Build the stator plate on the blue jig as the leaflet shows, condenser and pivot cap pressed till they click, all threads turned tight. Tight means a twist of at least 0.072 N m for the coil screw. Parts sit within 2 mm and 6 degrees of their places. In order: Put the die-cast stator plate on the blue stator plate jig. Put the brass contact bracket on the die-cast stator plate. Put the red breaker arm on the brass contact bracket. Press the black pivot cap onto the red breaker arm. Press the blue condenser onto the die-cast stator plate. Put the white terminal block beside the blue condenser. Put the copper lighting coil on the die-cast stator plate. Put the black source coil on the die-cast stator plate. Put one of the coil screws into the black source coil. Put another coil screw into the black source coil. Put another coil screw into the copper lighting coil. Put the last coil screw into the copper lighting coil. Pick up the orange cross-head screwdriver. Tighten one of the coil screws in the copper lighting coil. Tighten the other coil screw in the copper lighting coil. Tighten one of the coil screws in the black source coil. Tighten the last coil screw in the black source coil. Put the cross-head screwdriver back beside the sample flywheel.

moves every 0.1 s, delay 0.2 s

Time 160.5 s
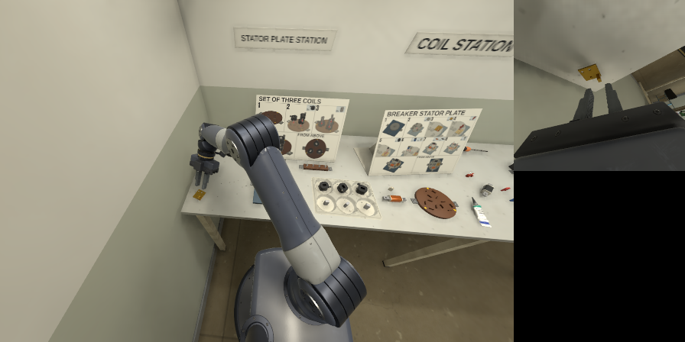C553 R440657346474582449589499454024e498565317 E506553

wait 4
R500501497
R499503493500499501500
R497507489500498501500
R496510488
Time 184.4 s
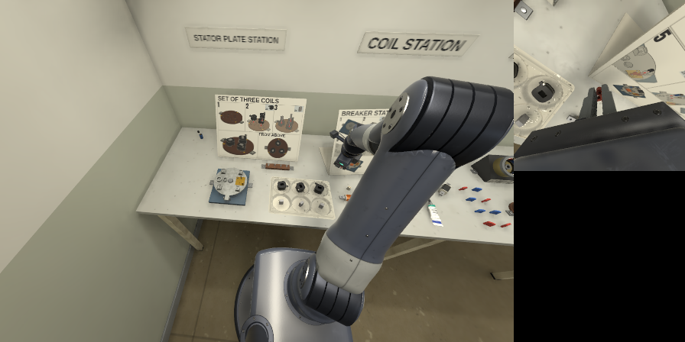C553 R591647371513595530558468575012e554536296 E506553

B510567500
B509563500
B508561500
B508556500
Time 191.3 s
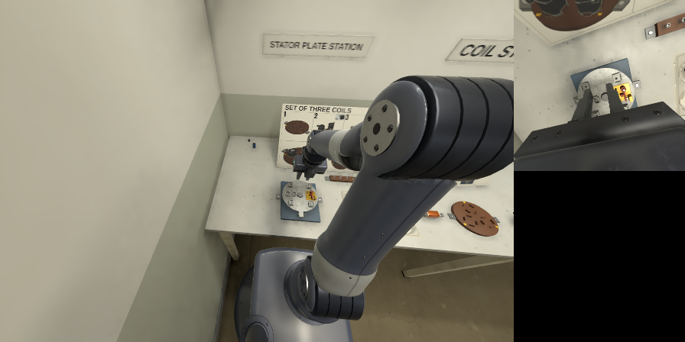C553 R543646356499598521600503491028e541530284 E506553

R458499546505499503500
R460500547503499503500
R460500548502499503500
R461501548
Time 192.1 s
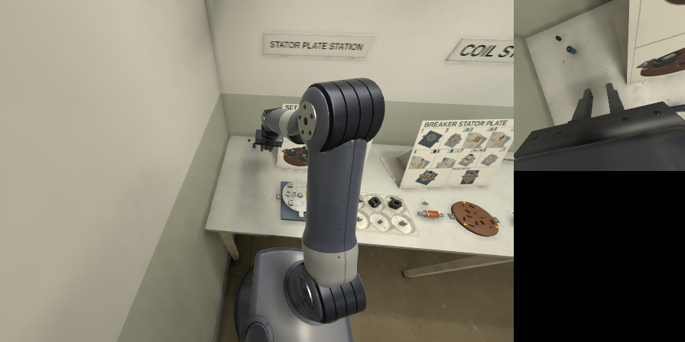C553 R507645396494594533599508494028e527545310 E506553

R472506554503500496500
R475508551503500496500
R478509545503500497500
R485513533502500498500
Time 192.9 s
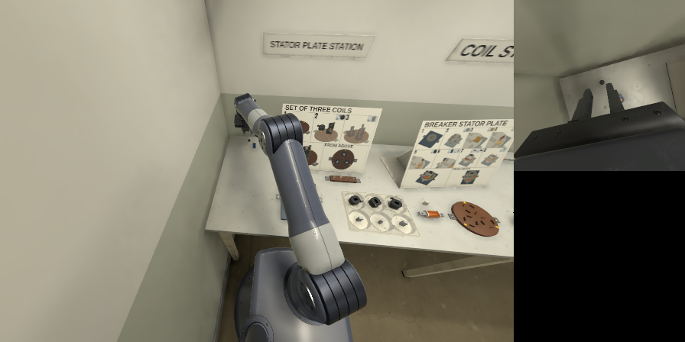C553 R487653432502593538600500494028e513577333 E506553

R501507498501500500500
R501502499
hold
hold
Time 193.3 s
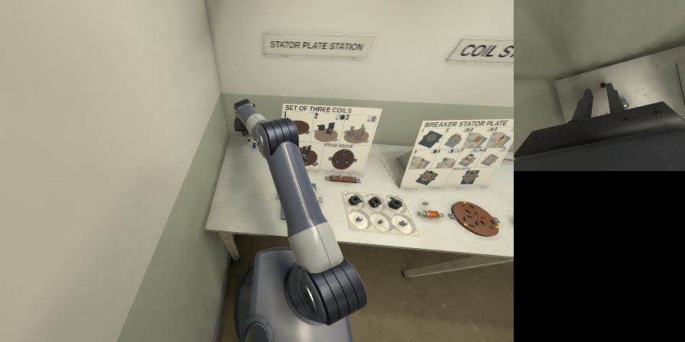C553 R487658432503592539600500494028e513578334 E506553

hold
hold
hold
R502499499
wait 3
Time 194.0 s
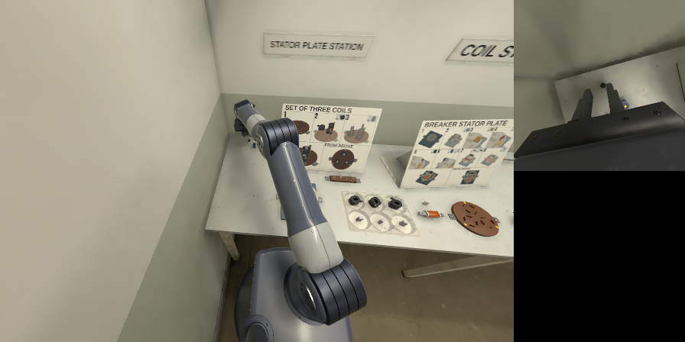C553 R488659432503592539600500494028e513578334 E506553

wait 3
R502501499
R502503500
R503507502499500500500
R504510503
R504512503499500501500
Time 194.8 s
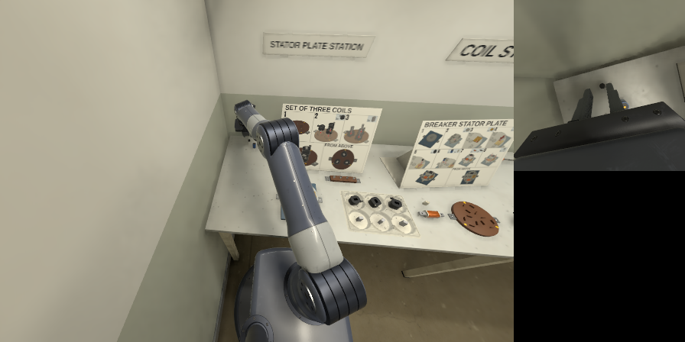C553 R488660432503592539600500494028e513580335 E506553

R502513502
R501512502
R501510501
R502507500
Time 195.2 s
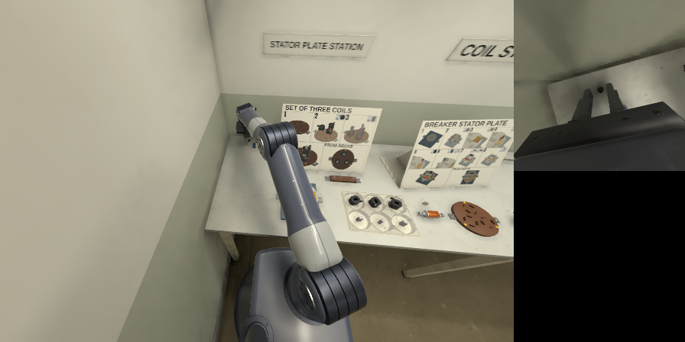C553 R489666434502593537600500494028e514584337 E506553

R501504500
hold
hold
R501499499500500500472
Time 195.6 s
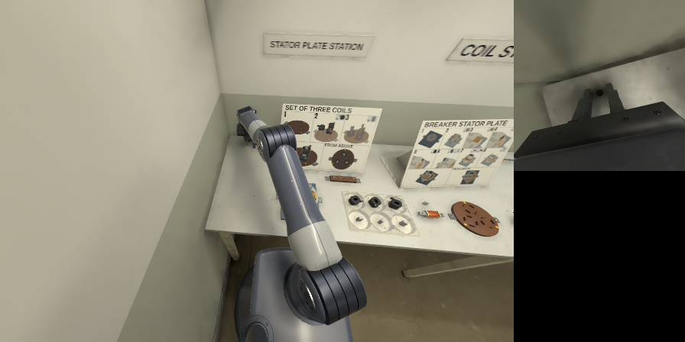C553 R489669435502593537600500494028e514586337 E506553

hold
hold
R501498499
hold
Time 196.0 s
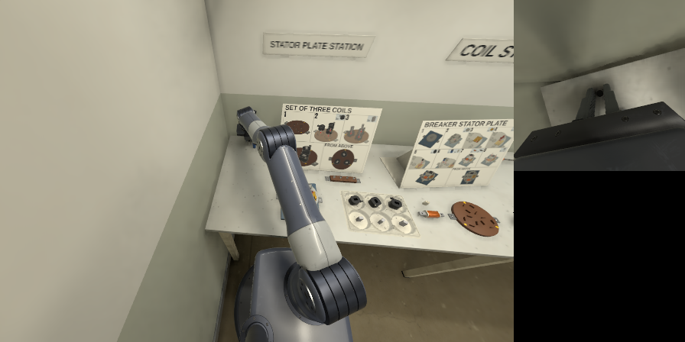C553 R489669435502593537600500494012e514586337 E506553

hold
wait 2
R501496499
R501492499
R501483499
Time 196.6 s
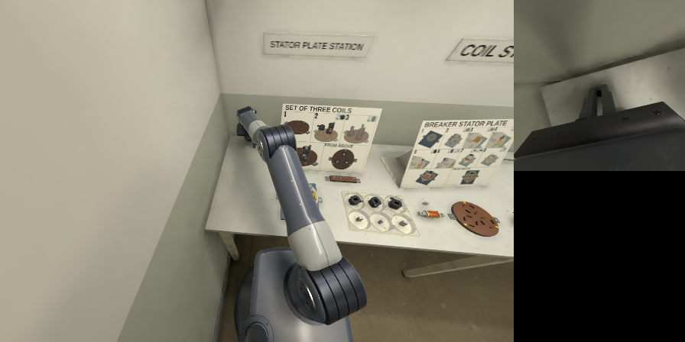C553 R489669435502593537600500494011e514586337 E506553

R501474499
R501465497
R503462493500501500500
R509466482500502502500
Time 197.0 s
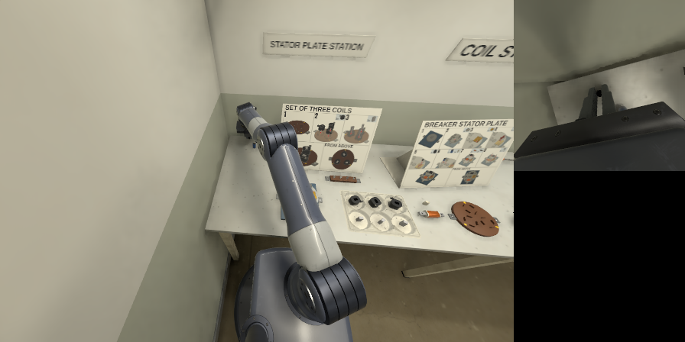C553 R489660434502593537600500494011e514581335 E506553

R515472470499503504500
R521481457498504505500
R526487447498505506500
R528491442498506506500
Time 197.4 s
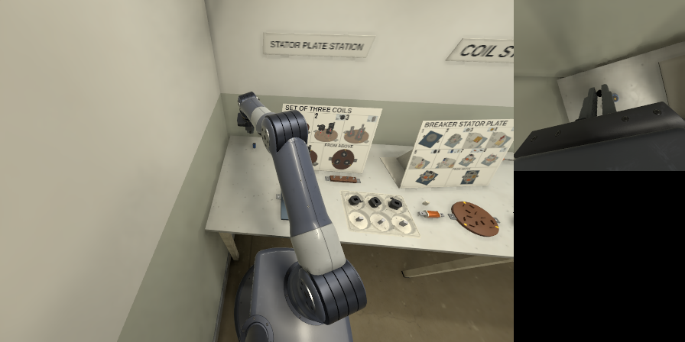C553 R494647425500593537599504490011e519562326 E506553

R530493440497506506500
R532495442497506505500
R534496443497508504500
R537497444497509503500
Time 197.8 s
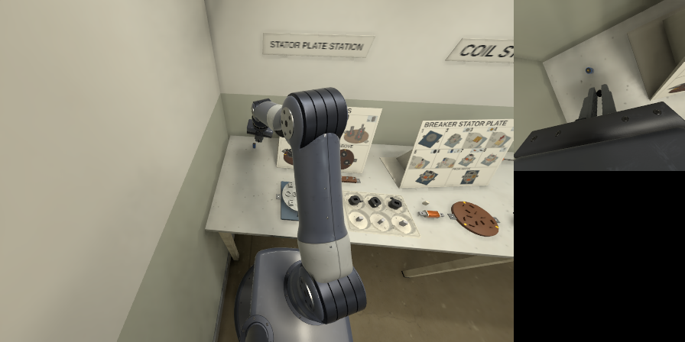C553 R506644401494594535597513482011e528543309 E506553

R539498446498509502500
R541500447498510501500
R542500448497511500500
R544501450498511498500
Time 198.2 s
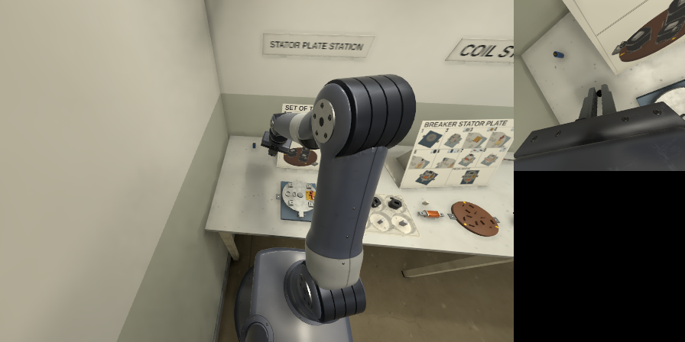C553 R524643375495594533593517467011e536533292 E506553

R546503453499510495500
R549506458499510492500
R549509463499510490500
R545512470500509490500
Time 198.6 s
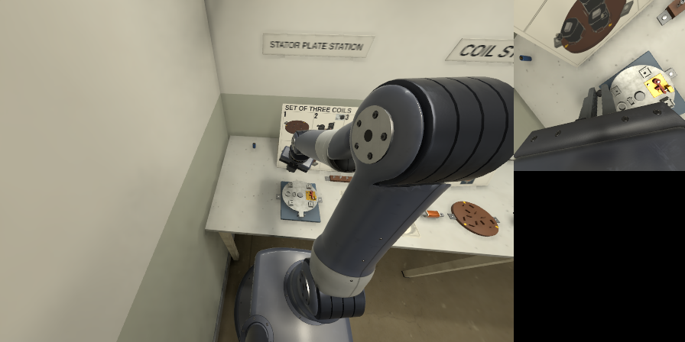C553 R540644357503595532588513455011e541528278 E506553

R536514478501507491500
R523516487501504494500
R511516494500502497500
R505512498
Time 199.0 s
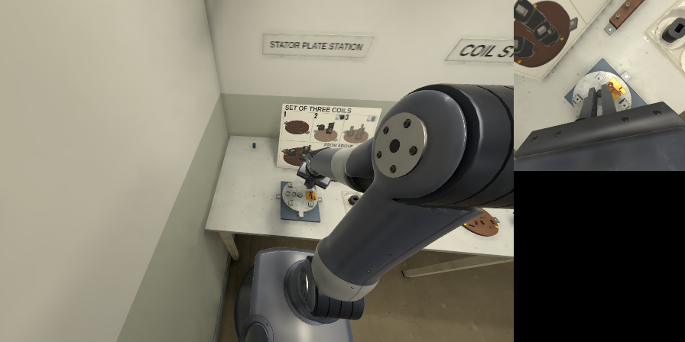C553 R557650345518593531583502444011e543528277 E506553

R502507500
R501503500
hold
hold
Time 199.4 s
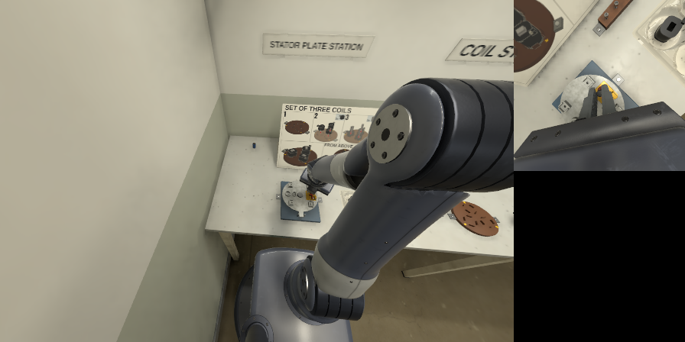C553 R559654344520593531582501443011e543529281 E506553

hold
hold
R500500500
hold
R500500500
R500500500
hold
R500500500
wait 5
R500501500
R500502500
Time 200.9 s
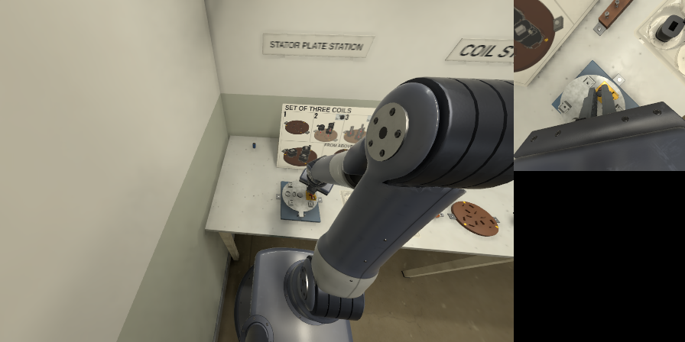C553 R559655344520593531583501444011e543529281 E506553

R501502500
R501502500
R501503501
R501503501
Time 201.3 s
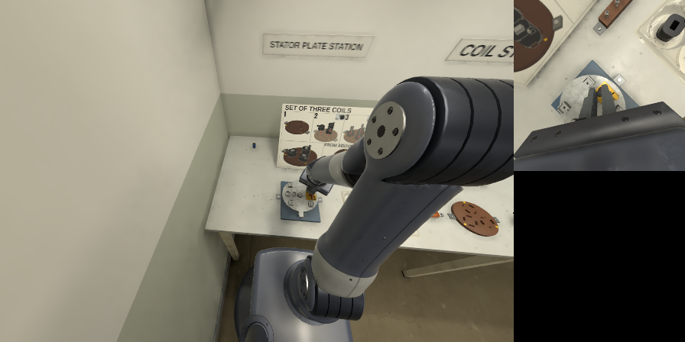C553 R559656344520593531582501443011e543529282 E506553

R502503501
R501503500
R500503499
R500502499
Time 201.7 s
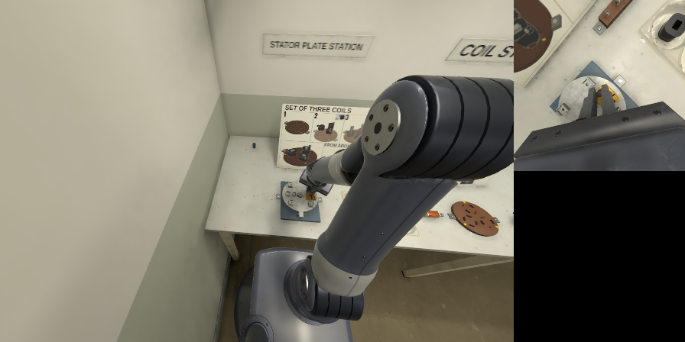C553 R560657345520593531582501443011e544530284 E506553

R500502500
hold
hold
hold
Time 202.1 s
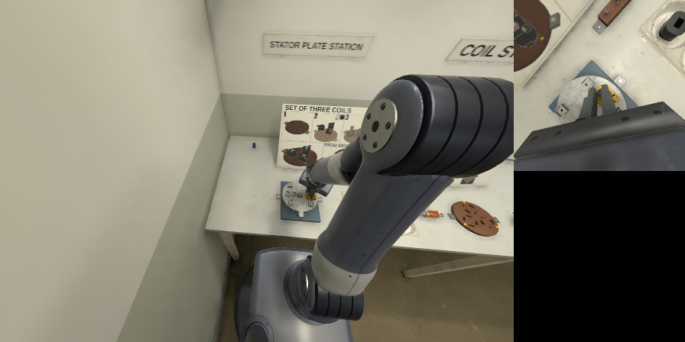C553 R559658345520593531583501443011e544530285 E506553

R500501499
hold
R501502500
R501503500
R501505500
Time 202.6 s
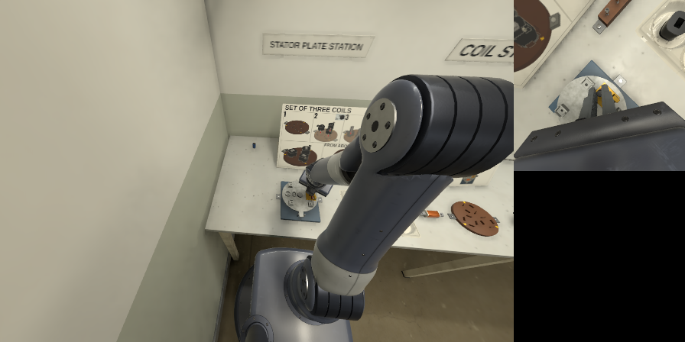C553 R559658345520593531582501443011e544530285 E506553

R501506500
hold
hold
hold
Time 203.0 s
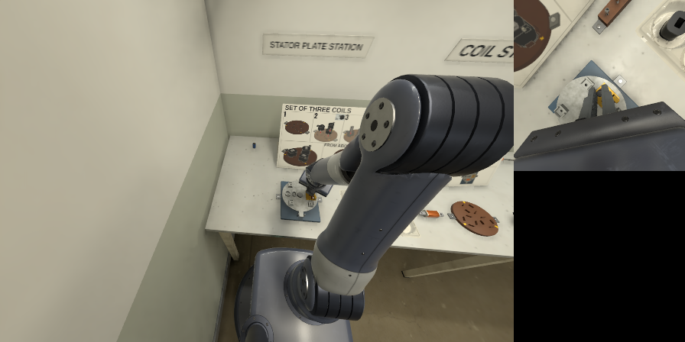C553 R560658345521593531583501443011e544530286 E506553

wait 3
R500503500
R500502500
R500501500
hold
R500500500
hold
hold
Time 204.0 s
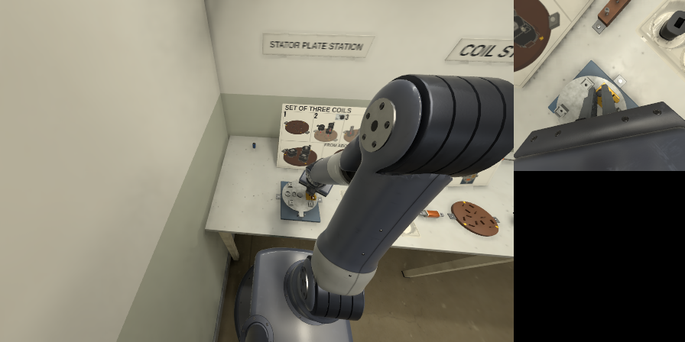C553 R559658345520593531582501443011e544530285 E506553

R500500499500500500510
R500500499500500500507
hold
hold
hold
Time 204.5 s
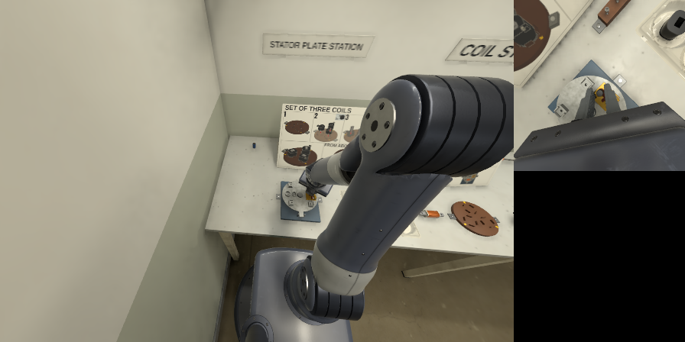C553 R559658345520593531582500443018e544530285 E506553

hold
R501497500
R500493500
R497486502500499501500
R492480505500497502500
R481477511499493504500
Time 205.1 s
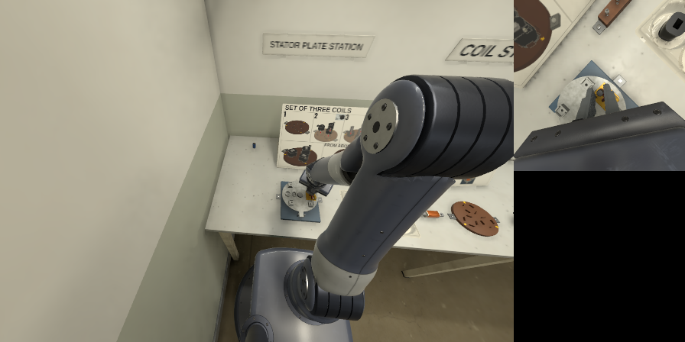C553 R559655345520593531583501444018e543529282 E506553

R469479517498488505516
R458484526498484507500
R452490533499482507500
R452495540500482505500
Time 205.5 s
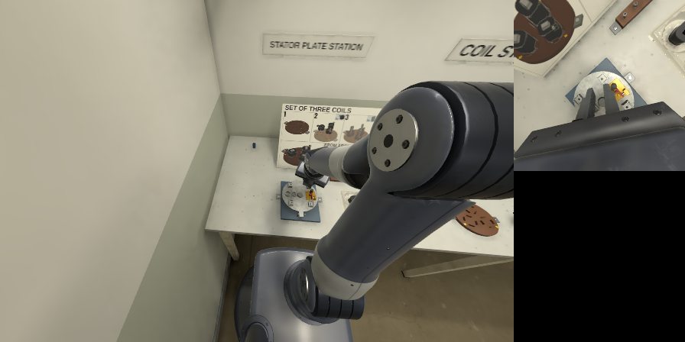C553 R546646352508595531591506458028e541528278 E506553

R454497545500482502500
R456499549501482500500
R458501551502483499500
R461502552503485498500
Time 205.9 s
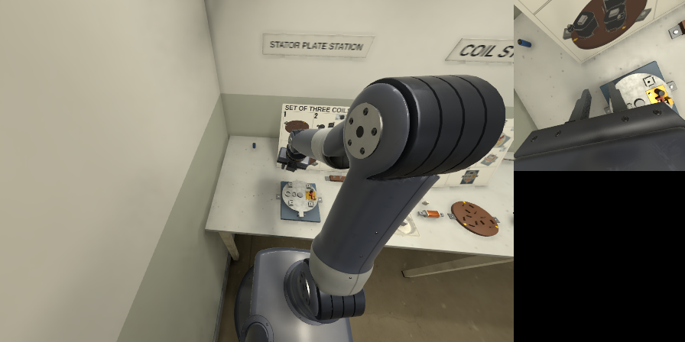C553 R529645368497595531598509480034e537532291 E506553

R463502553503486498500
R467504554503488498500
R469505556503490498500
R471506557503491498500
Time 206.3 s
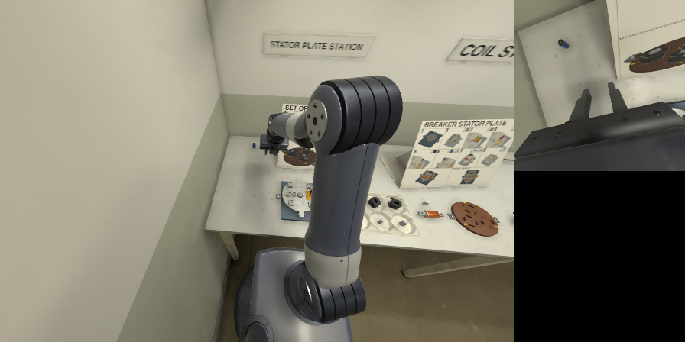C553 R512645391493594533600506502034e530542307 E506553

R473508557503492497500
R478511548503494497500
R482513539503495498500
R489514524
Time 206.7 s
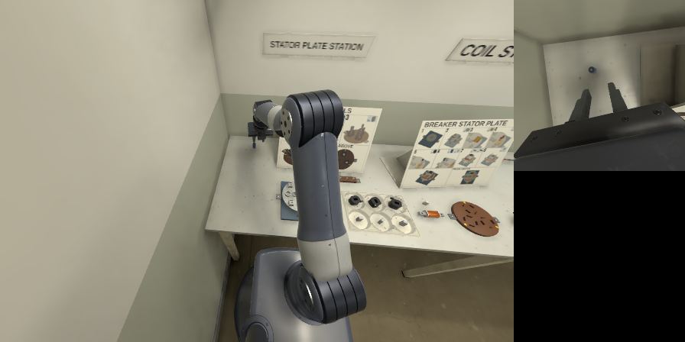C553 R499648415493593535599502515034e523558323 E506553

R495515513501499500500
R499512504501499500500
R501508501
R501503499
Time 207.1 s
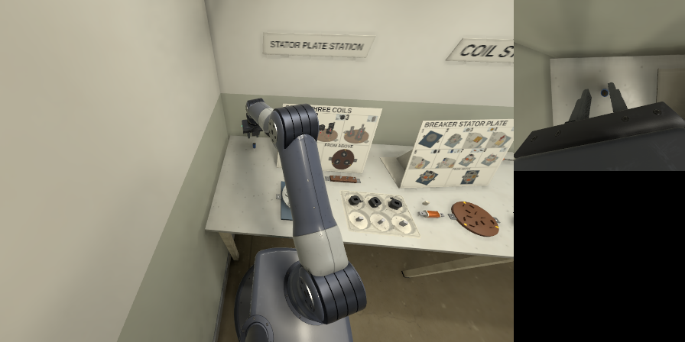C553 R495654424493593536598500519034e520566329 E506553

hold
hold
hold
hold
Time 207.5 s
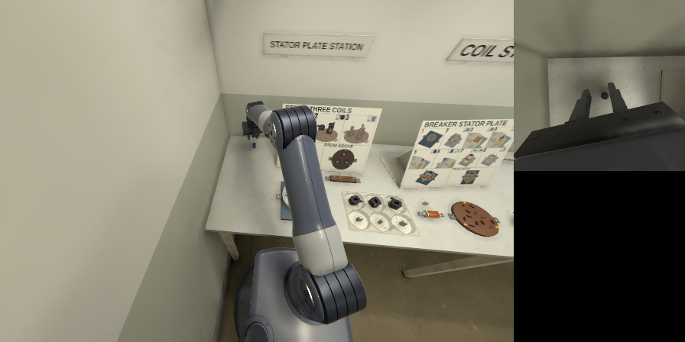C553 R495656424493593537598500520034e520566329 E506553

hold
R501498498
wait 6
R502500497
R504502494
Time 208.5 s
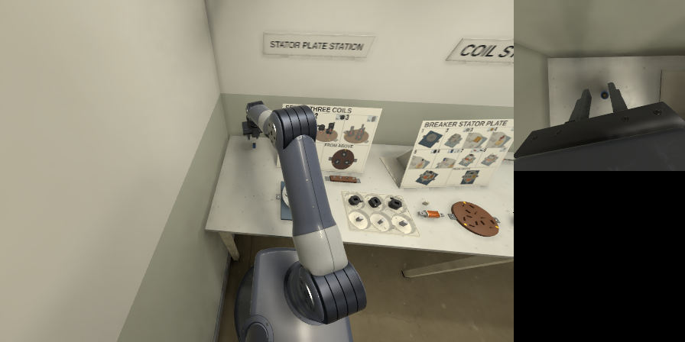C553 R495656424493593537598500520034e520566329 E506553

R505504491
R504508490
R503512492
R503514495
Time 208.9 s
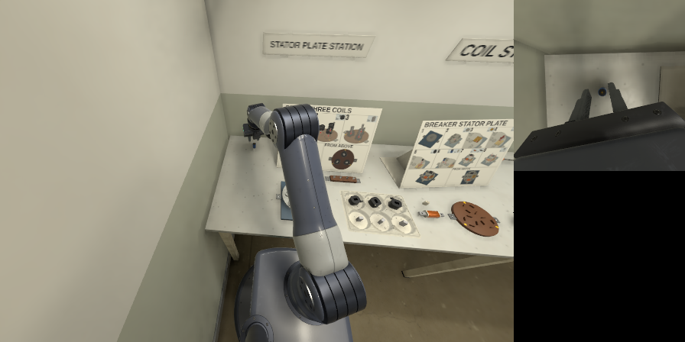C553 R496658421493593537598500520034e521564328 E506553

R502513497
R501511498
R501508499
R501505499
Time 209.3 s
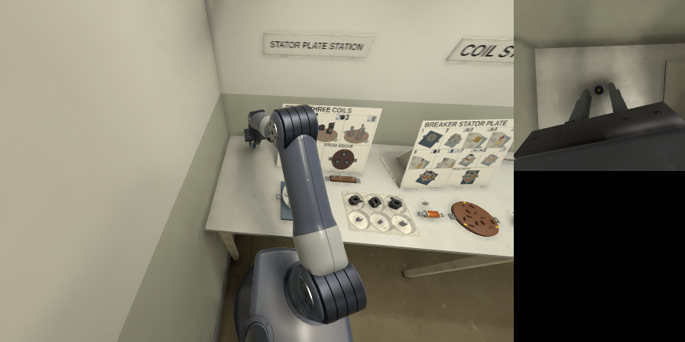C553 R496664420493593537598500520034e521566329 E506553

hold
hold
R500499499500500500466
hold
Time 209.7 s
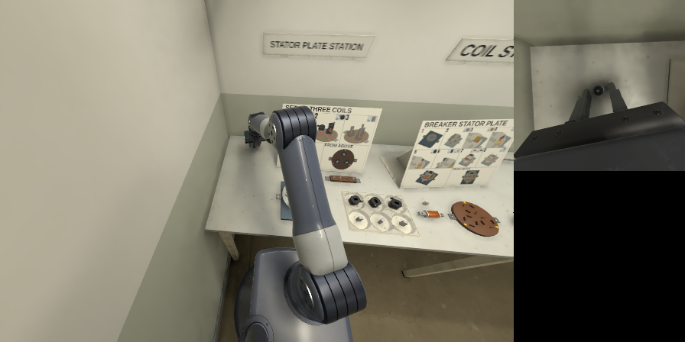C553 R497666420493593537598500520034e520567330 E506553

R501499499
hold
hold
hold
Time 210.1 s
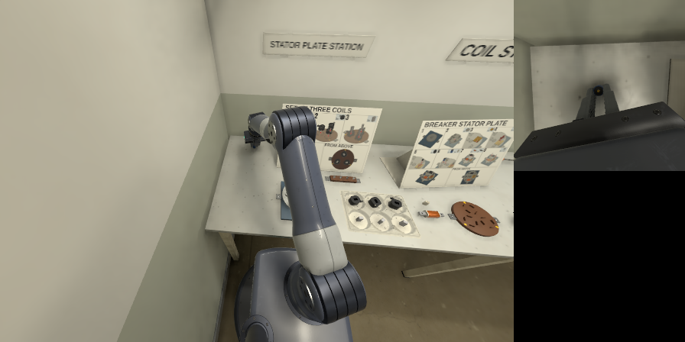C553 R496666420493593537598500520017e520567330 E506553

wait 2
R501496499
R501492499
R500483499
R500475499
R501467497
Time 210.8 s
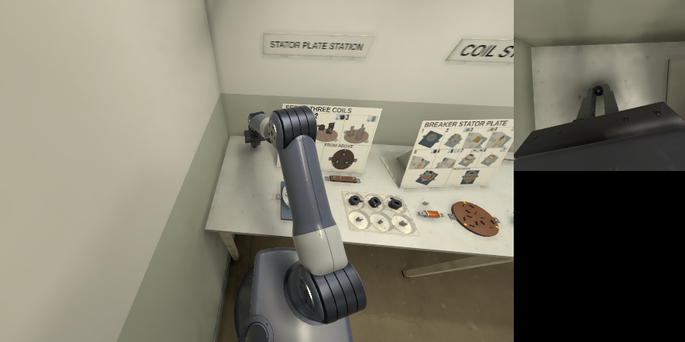C553 R497664420493593536598500520016e521565329 E506553

R503463494500499500500
R508466485499497499500
R514473474499494499500
R520480461499491498500
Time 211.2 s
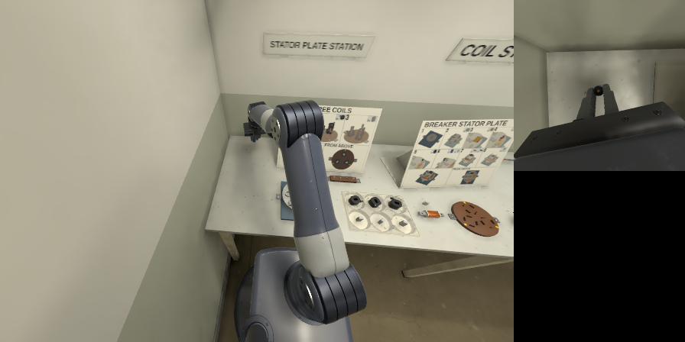C553 R497650419492593537598500521016e523557323 E506553

R525486450499490497500
R527492446499490497500
R528495444499490497500
R529497443499491497500
